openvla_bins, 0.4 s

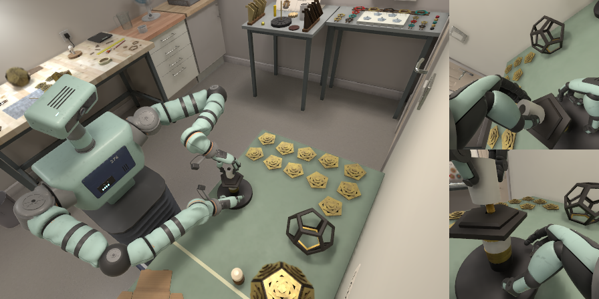R 34 194 1027, 19 -6 98, 98 -3 -20, 47, tips 13 -1 103, 13 80 104, 5 37 62. L 19 85 962, 17 65 74, -98 6 17, 25, tips 13 -20 104, 18 -56 105, 3 -58 105. Base. Camera 927, -16 -67 -73

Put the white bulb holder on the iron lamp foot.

128 128 128 128 128 128 149 128 128 128 128 128 128 128 128 128 130 133 133 128 128 128 31 128 128 128 128 128 128 128 128 128 128 128 128
